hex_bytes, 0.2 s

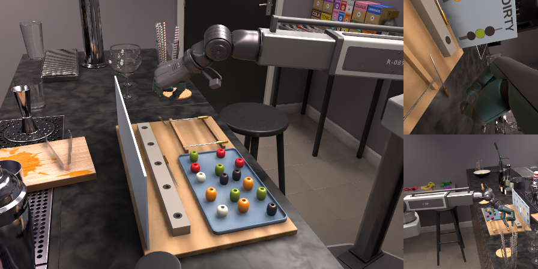R -86 395 958, -15 84 51, -96 0 -28, 2, tips 15 33 122, 16 63 122, 7 36 87, -8 32 78, -18 32 70. Base. Camera 471, 2 47 88, 100 -4 0

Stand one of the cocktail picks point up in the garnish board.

80780781A800800800FB8800800800800800800800800800800800800800800800800800800
